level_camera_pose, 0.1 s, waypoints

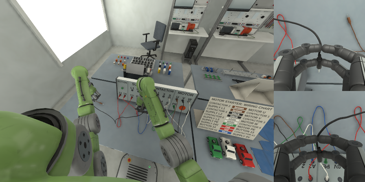R 46 596 313, 1 100 -7, -97 2 23, 0, tips 19 -9 130, 18 5 129, -18 11 130, -18 -12 131. L -338 593 410, -2 100 -5, -97 0 25, 0, tips 18 11 130, 18 -3 131, -18 -10 134, -18 11 133. Base. Head 14 50. Camera 1671, 0 77 64, 100 0 0
R512649328501600493403502523000t500500500i500500500m500500500r500500500 L416648352498600495403500525000t500500500i500500500m500500500r500500500 B500500500 E500500

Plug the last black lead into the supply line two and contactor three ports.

R533651335502599489403504523000t500507495i500488493m500484491r500516491 L437650359498600491403500525000t500493495i500514490m500522486r500479486
